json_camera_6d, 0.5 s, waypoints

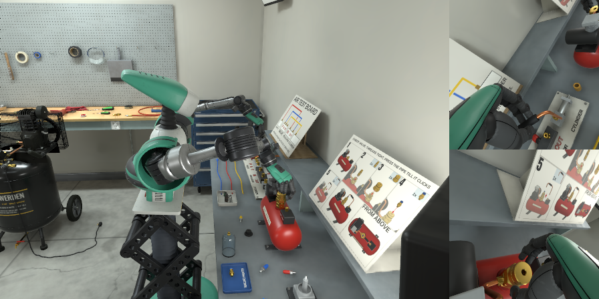R 239 186 1197, -1 93 36, 79 23 -57, 44, tips 15 17 124, 24 76 125, 6 77 125, -10 40 66, -22 40 59. L 169 -66 1569, 0 93 37, -89 -16 42, 8, tips 15 -35 124, 24 -57 125, 6 -58 125, -10 -43 56, -22 -42 51. Base. Camera 818, 0 -93 -37
{"right": {"position": [0.239, 0.186, 1.197], "rotation": [0.617, -0.281, 0.735, 0.787, 0.233, -0.572], "gripper": 0.044, "thumb": [0.015, 0.017, 0.124], "index": [0.024, 0.076, 0.125], "middle": [0.006, 0.077, 0.125], "ring": [-0.010, 0.040, 0.066], "little": [-0.022, 0.040, 0.059]}, "left": {"position": [0.169, -0.066, 1.569], "rotation": [-0.448, 0.334, -0.829, -0.894, -0.162, 0.418], "gripper": 0.008, "thumb": [0.015, -0.035, 0.124], "index": [0.024, -0.057, 0.125], "middle": [0.006, -0.058, 0.125], "ring": [-0.010, -0.043, 0.056], "little": [-0.022, -0.042, 0.051]}, "base": [0.000, 0.000, 0.000]}

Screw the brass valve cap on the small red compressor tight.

{"right": {"position": [0.238, 0.186, 1.197], "rotation": [-0.454, -0.332, 0.827, 0.891, -0.154, 0.428], "gripper": 0.039, "thumb": [0.015, 0.021, 0.124], "index": [0.024, 0.072, 0.125], "middle": [0.006, 0.073, 0.125], "ring": [-0.010, 0.040, 0.066], "little": [-0.022, 0.040, 0.059]}, "left": {"position": [0.168, -0.067, 1.568], "rotation": [-0.448, 0.335, -0.829, -0.894, -0.162, 0.418], "gripper": 0.000, "thumb": [0.017, -0.048, 0.120], "index": [0.023, -0.051, 0.123], "middle": [0.005, -0.052, 0.123], "ring": [-0.010, -0.043, 0.056], "little": [-0.022, -0.042, 0.051]}, "base": [0.000, 0.000, 0.000]}
